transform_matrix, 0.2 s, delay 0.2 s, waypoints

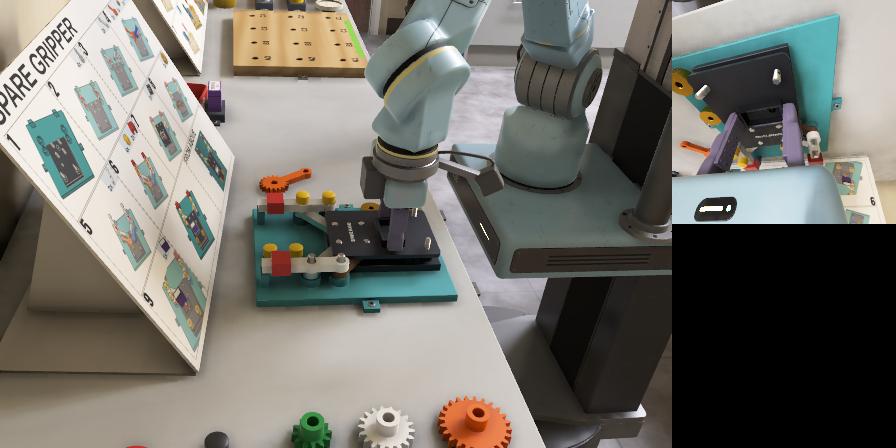R 410 405 898, 0 0 -100, 0 100 0, 46. Camera 583 1030 1337, -14 -82 -55, -99 12 7
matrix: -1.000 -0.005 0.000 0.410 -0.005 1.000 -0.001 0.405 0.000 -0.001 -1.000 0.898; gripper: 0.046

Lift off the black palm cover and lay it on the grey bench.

matrix: -1.000 -0.013 -0.006 0.410 -0.013 1.000 0.001 0.405 0.006 0.001 -1.000 0.908; gripper: 0.038
